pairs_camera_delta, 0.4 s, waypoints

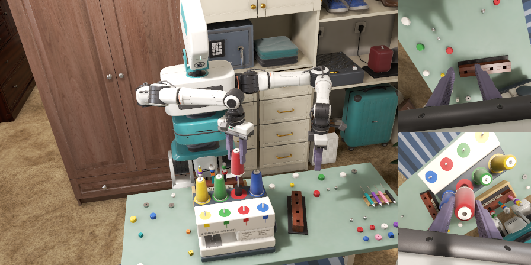R 146 100 1495, 9 84 54, -78 -28 57, 43. L 500 133 1646, 9 84 53, -16 54 -83, 46. Base. Camera 1270, -9 -84 -54

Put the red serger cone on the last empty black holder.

R: position x=+4 y=+46 z=+29 rotation rx=-0.1 ry=+0.0 rz=+0.0 grip=-7 | L: rotation rx=+0.0 ry=+0.1 rz=+0.0
